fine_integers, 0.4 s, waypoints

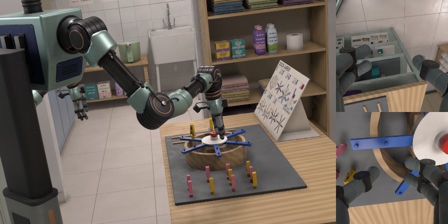R 473 -436 155, 12 -5 -99, 77 64 6, 31, tips 0 -25 145, 12 24 147, -12 23 146. L 417 278 175, 25 -1 -97, 79 58 20, 54, tips 0 36 145, 12 -35 147, -12 -35 146. Base. Camera -915 -1379 789, 72 62 -30, 62 -78 -12
47279,-43632,15480,12879,27262,136,3132,0,-2466,14524,1152,2441,14655,-1151,2310,14620,41747,27804,17483,13411,25844,1623,5441,0,3622,14499,1152,-3522,14655,-1152,-3535,14626,0,0,0

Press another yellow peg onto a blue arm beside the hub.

45625,-51882,13836,3108,31227,1473,3133,0,-2455,14502,1151,2436,14699,-1152,2342,14629,41762,27766,17478,13416,25855,1645,5477,0,3596,14505,1151,-3564,14619,-1152,-3578,14591,8,-5,-1
